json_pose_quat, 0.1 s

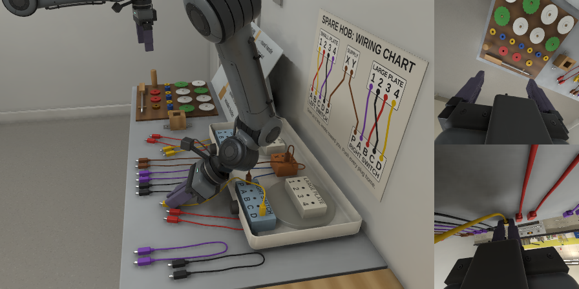R 106 -385 21, -65 34 -68, -47 -88 0, 11. L 214 239 215, 0 0 -100, 0 -100 0, 94. Base. Camera -61 -1012 589, 35 77 -54, 91 -40 1
{"right": {"position": [0.106, -0.385, 0.021], "rotation": [0.095, -0.890, 0.221, 0.387], "gripper": 0.011}, "left": {"position": [0.214, 0.239, 0.215], "rotation": [0.000, -1.000, 0.000, 0.000], "gripper": 0.094}, "base": [0.000, 0.000, 0.000]}

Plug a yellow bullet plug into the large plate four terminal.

{"right": {"position": [0.107, -0.386, 0.026], "rotation": [0.087, -0.895, 0.202, 0.389], "gripper": 0.000}, "left": {"position": [0.214, 0.238, 0.215]}}
